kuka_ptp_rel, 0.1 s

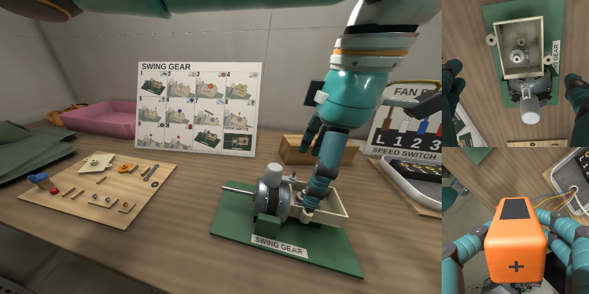R joints 90 100 -58 125 -67 96 -83, 335 -332 327, -1 0 -100, 67 -74 0, 36, tips 0 -26 145, 12 27 146, -12 26 146. L joints 91 11 -71 82 -105 92 -113, 397 -123 127, 4 1 -100, -93 35 -4, 117, tips 0 67 148, 12 -68 149, -12 -67 149. Torso joints 473. Base. Head 5 32. Camera 197 8 286, 84 8 -53, 9 -100 0

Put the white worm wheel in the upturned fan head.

R: GRIP(20.6)
L: GRIP(126.1)
